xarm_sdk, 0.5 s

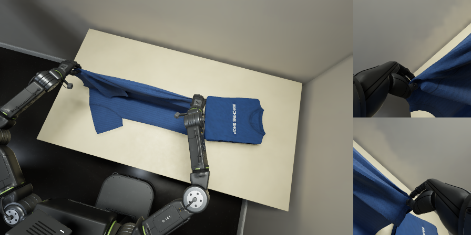R 715 -326 238, 26 0 -97, 97 0 26, 0, tips 18 41 101, 17 54 107, 1 44 105, -11 40 102, -23 42 92. L 717 300 238, 26 0 -97, -97 0 -26, 0, tips 15 -39 101, 19 -52 106, 2 -49 105, -11 -47 103, -24 -45 92. Base. Camera 362 -300 1156, 26 4 -96, 26 -96 3
right.set_servo_cartesian([715.0, -326.0, 237.8, 165.1, 0.1, 89.8])
right.set_gripper_position(0)
right.move_thumb(18.2, 40.6, 101.2)
right.move_index(17.5, 53.8, 107.1)
right.move_middle(0.8, 44.2, 104.5)
right.move_ring(-10.5, 40.2, 102.0)
right.move_little(-22.9, 42.3, 92.1)
left.set_servo_cartesian([717.5, 299.6, 237.9, -165.0, -0.2, -90.2])
left.set_gripper_position(0)
left.move_thumb(15.2, -39.2, 101.2)
left.move_index(18.9, -52.5, 105.7)
left.move_middle(2.0, -49.3, 104.8)
left.move_ring(-10.7, -46.6, 102.8)
left.move_little(-23.5, -45.3, 91.9)
base.move(0.0, 0.0, 0.0)

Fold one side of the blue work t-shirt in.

right.set_servo_cartesian([729.2, -326.8, 224.4, 166.4, 0.0, 89.7])
right.move_thumb(20.2, 73.8, 74.8)
right.move_index(15.9, 20.5, 90.4)
right.move_middle(4.0, 32.7, 98.4)
right.move_ring(-10.5, 40.9, 102.1)
right.move_little(-22.8, 41.8, 92.1)
left.set_servo_cartesian([731.1, 299.7, 224.5, -166.3, -0.1, -90.3])
left.move_thumb(19.3, -71.4, 76.0)
left.move_index(15.7, -24.5, 91.5)
left.move_middle(3.7, -37.3, 98.3)
left.move_ring(-10.1, -45.0, 102.0)
base.move(0.0, -0.2, 0.0)
